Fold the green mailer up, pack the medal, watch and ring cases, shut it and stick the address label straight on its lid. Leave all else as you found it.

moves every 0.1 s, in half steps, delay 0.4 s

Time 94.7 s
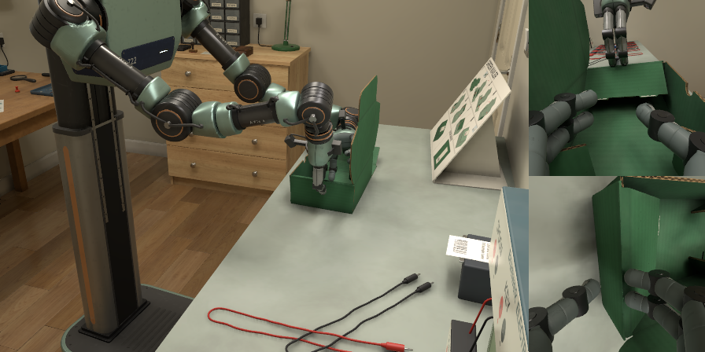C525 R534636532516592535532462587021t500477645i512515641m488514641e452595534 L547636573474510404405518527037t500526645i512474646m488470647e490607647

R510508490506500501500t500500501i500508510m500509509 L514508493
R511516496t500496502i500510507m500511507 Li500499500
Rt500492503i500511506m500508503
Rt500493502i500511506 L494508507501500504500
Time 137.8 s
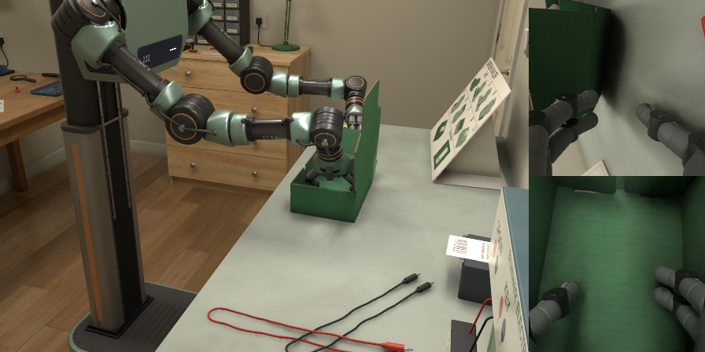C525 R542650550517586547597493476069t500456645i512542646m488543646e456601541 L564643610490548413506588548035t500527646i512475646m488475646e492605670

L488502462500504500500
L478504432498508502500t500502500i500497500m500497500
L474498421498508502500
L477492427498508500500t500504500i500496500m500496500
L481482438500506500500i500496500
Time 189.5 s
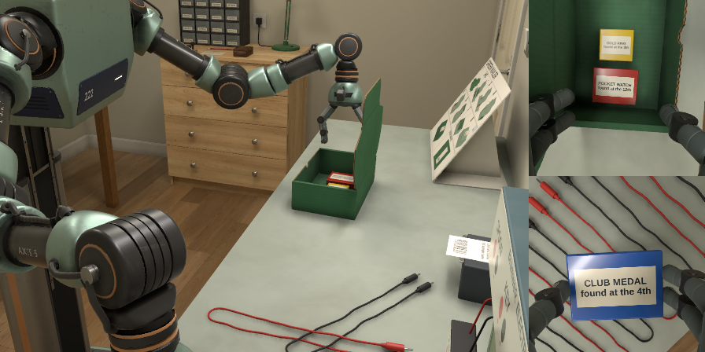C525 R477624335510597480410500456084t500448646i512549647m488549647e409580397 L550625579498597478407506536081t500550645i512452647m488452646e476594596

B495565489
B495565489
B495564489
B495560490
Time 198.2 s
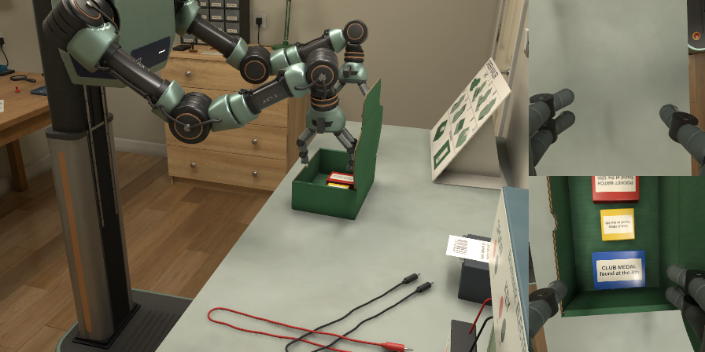C525 R536625537512597519593496464094t500443646i512555647m488555647e456599539 L563625637496597478410506544081t500550645i512452647m488452646e490595659

R478426460556488498500t500505500i500489500m500488500 L526460430470488497500t500489500i500512500m500512500
R501414449557490500500t500504500i500489500m500488500 L528458428468488497500t500489500i500511500m500511500
R528410439554494498500t500505500i500488500m500488500 L526456428467488499500t500490500i500505500m500505500
R556420432547502492500t500508500i500488500m500489500 L524450428467488501500t500495500i500504500m500504500
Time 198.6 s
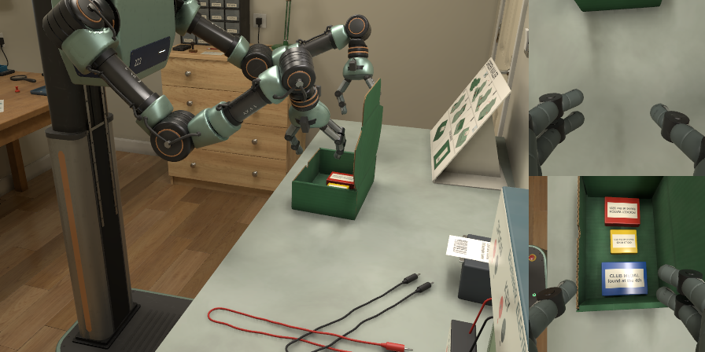C525 R528615535526586545594489467074t500454646i512545647m488545647e448607529 L567619624501592461409517537060t500540645i512462647m488462646e492592657

R567438439537506490500t500511500i500494500m500495500 L521452435469488501500
R561460454524506491500t500512500i500494500m500496500 L516462448475490501500t500494498i500507498m500506499
R552474467514506491500t500502499i500497499m500497499 L513470462479492502500t500497500i500502500m500501500
R550476470512506492500t500502500m500499500 L510470465481494502500t500500501
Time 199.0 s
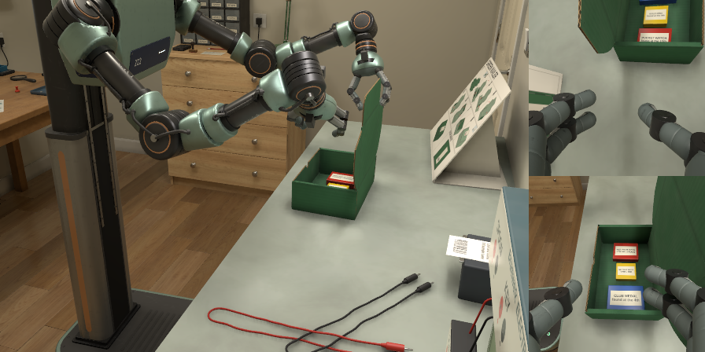C525 R533596522525558578595500470053t500460646i512531647m488529647e450593504 L574608605506579439406525522038t500527646i512473647m488473646e495587652

R531482480507504495500t500503499i500498499m500498499 L505480477487496501500t500502501i500498501
R510492494502502498500t500509498i500495499m500495499 L500490490t500502500i500499500
R498500502t500501500i500500501m500499500
Rt500501500i500499500m500499500
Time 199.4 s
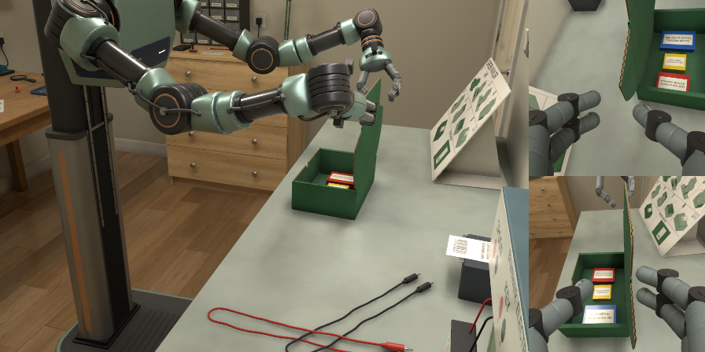C525 R545589514531545584594499466040t500468646i512526647m488526646e456581500 L577601596509569428404526512031t500524645i512476646m488476646e496585650

Rt500500501m500500501
R502498527t500504500i500495500m500496500
R509498559498500498500
R513498570t500504500m500495500
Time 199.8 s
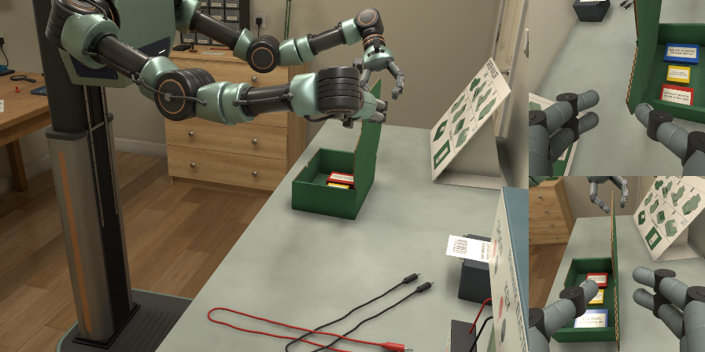C525 R548587512532542585594498465033t500473645i512523646m488523646e459574500 L578600593509566425404525510034t500526645i512475647m488475646e496584649

R511496560t500504500i500497500m500496500
R506496538t500504500
R501498515t500504500
R498498502t500503499i500497499m500497499
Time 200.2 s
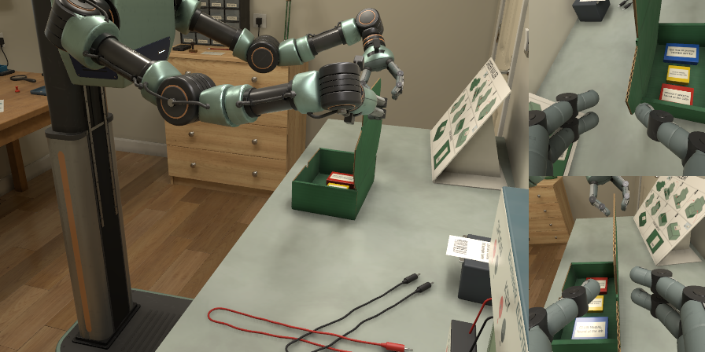C525 R550587521533542584594497465026t500476645i512519647m488520646e460579504 L578600593509566426404525510034t500526645i512475647m488475646e496584649

Rt500500501i500499500m500500501
Rt500501500i500499500m500499500
Rt500509497i500493498m500494498
Rt500503500i500498500m500498500
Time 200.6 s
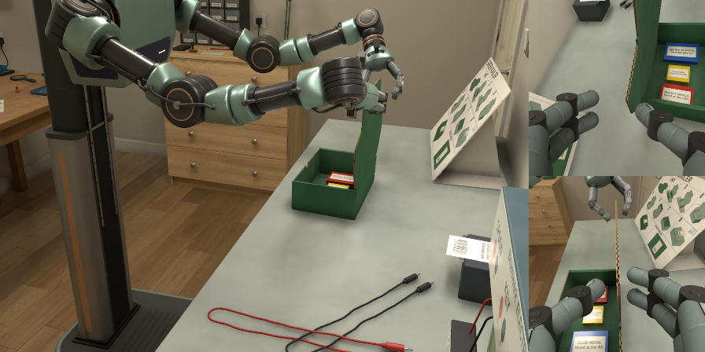C525 R552587526533543584594497465019t500481645i512517646m488517646e461580507 L578600593509566426404526510034t500526645i512475647m488475646e496584649

Rt500506498i500495499m500495499
Rt500497502i500502501m500502501
Rt500499501i500501501m500500501
Rt500499500i500501500m500500501
Rt500499501i500501501m500500501
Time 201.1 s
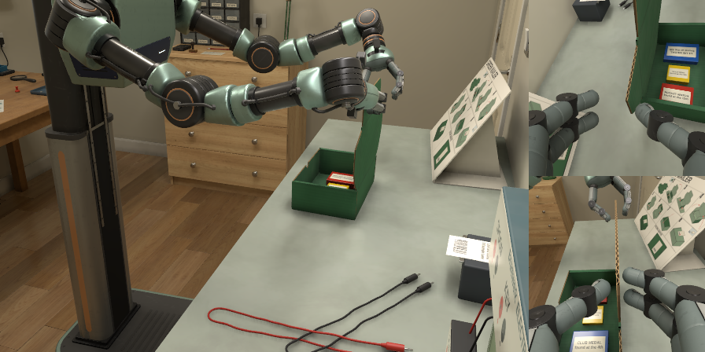C525 R552587526533542584594497465009t500487644i512512645m488513646e461580507 L578600593509566426404526510034t500526645i512475647m488475646e496584649

Rt500502500i500499500m500498500
Rt500510496i500492497m500492496
Rt500503500i500497500m500498500
Rt500506498i500495498m500494498
Rt500510496i500492497m500491497
Rt500512494i500490496m500489495
Rt500518490i500486494m500485493
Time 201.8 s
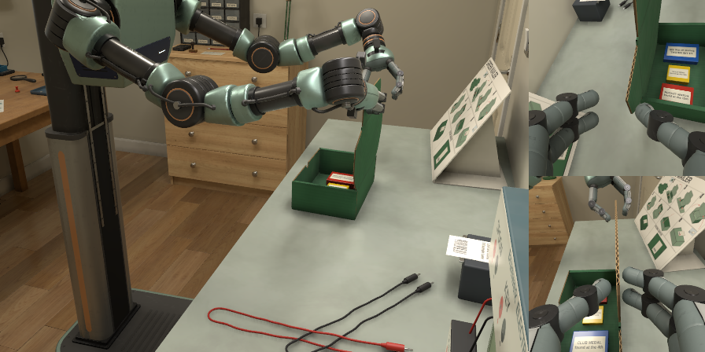C525 R552587526533542584594497465002t500490643i512510645m488509645e461580507 L578600593509566426404526510034t500526645i512475647m488475646e496584649

Rt500519489i500485493m500484492
Rt500519489i500485493m500483492
Rt500519489
hold
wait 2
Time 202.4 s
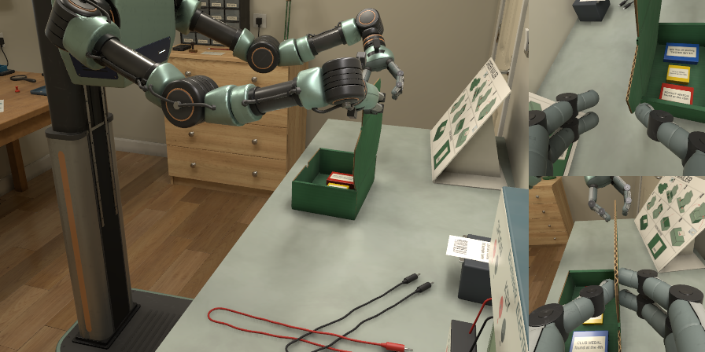C525 R552587526533542584594497465000t500493643i512507644m488507645e461580507 L578600593509566426404526510034t500526645i512475647m488475646e496584649

hold
R494496501
R493496503
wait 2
R487498503491500476500
R478500507482500451500
R472504508478500440500 L496496501
R474506509479500438500
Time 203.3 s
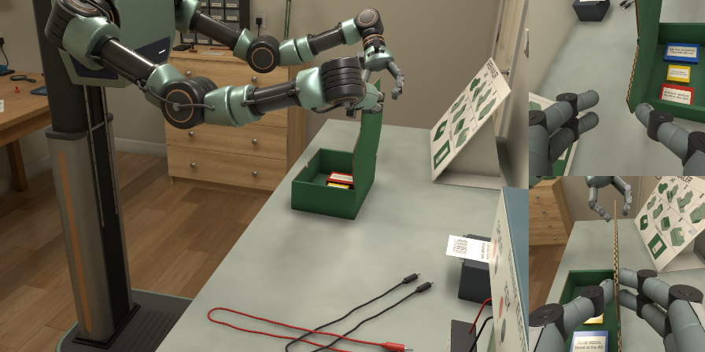C525 R552587526533542584594497465000t500493643i512507644m488507645e460580507 L578600593509566426404526510034t500526645i512475647m488475646e496584649

R476510507479500438500i500482492m500486493
R478514507479500436500
R480520506477498438500i500480490m500488494
R480524506477500438500
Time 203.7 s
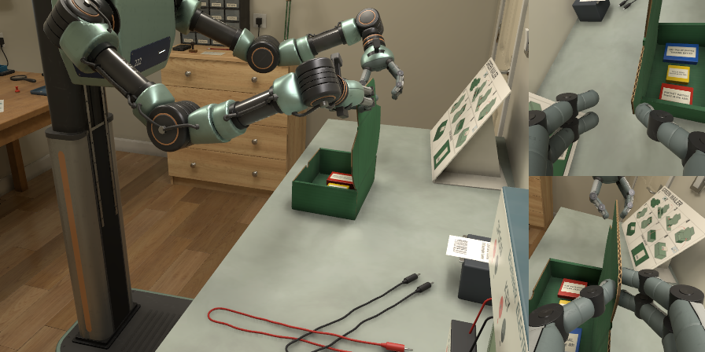C525 R548588527547539579586461468000t500493643i512509645m488505645e452593507 L578599594509566425404526510034t500526645i512475647m488475646e496584649

R485528505477500438500i500477489
R487532503477500438500
R491534502476500440500
R494536501476500440500
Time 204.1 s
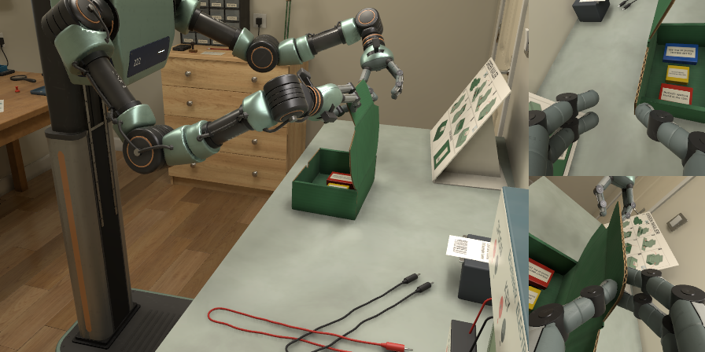C525 R543590529564524573554418479000t500493643i512512646m488504645e436609508 L577599594510566425404526510034t500526645i512475647m488475646e496584649

R496536501477500438500
R498536500477502438500
R500536498477502438500
R505534497477500438500
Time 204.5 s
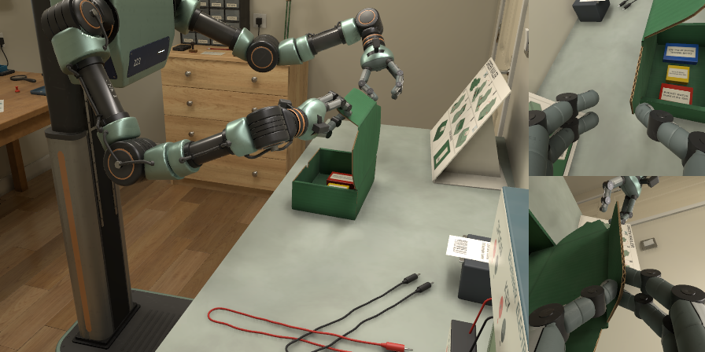C525 R541595530571504571511401495000t500493643i512511646m488505645e426616511 L578599594509566425404526510034t500526645i512475647m488475646e497584649

R509532496477500438500
R511530494477502438500
R513526495478502442500
R513524495480500444500
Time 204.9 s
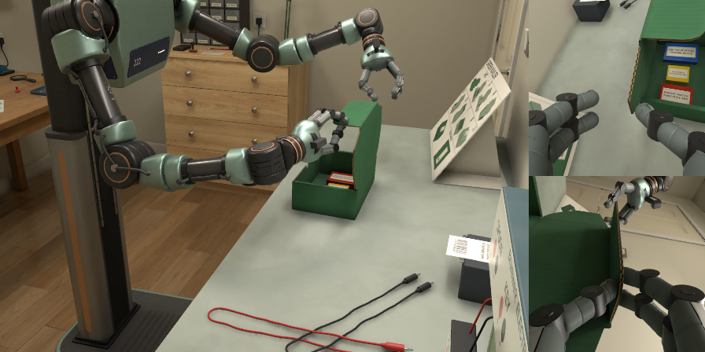C525 R541601530568484571465407512000t500493643i512510646m488505645e425617514 L578599594510566425404526510034t500526645i512475647m488475646e497584649

R509516496486500460500t500517490i500479489m500486493
hold
R498500500497502497500
hold
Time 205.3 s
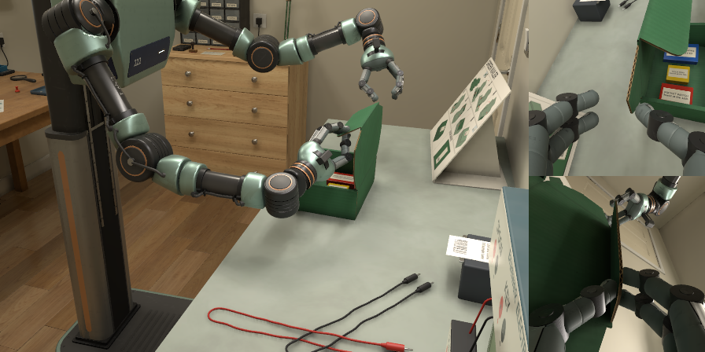C525 R543607529557467575429434525000t500493643i512509646m488506645e437611514 L578599594510566426404526510034t500526645i512475647m488475646e496584649

R498498500498500500500
hold
hold
hold
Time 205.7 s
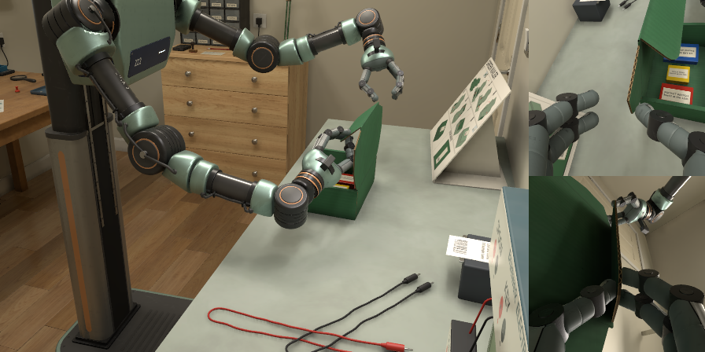C525 R544608529555465576424441528000t500493643i512509645m488505645e440609514 L578600594509566425404526510034t500526645i512475647m488475646e496584649

hold
hold
R494494501505500515500
R487486503512500538500
R483480504517502551500
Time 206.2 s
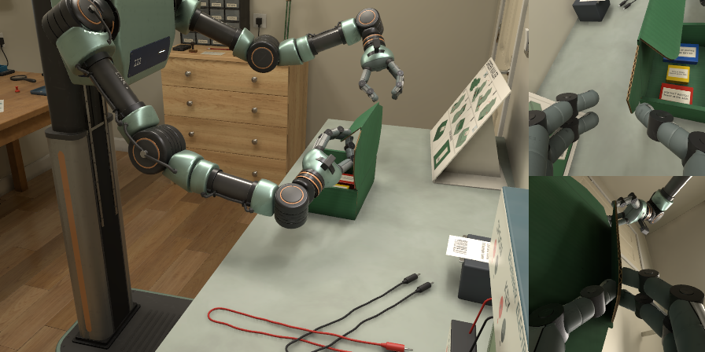C525 R544608529555466576424441528000t500493643i512509645m488505645e440609514 L578600594509566425404526510034t500526645i512475647m488475646e496584649

R483476504522502558500
R487474503522500560500
R489474504521500562500
R491474502521500562500
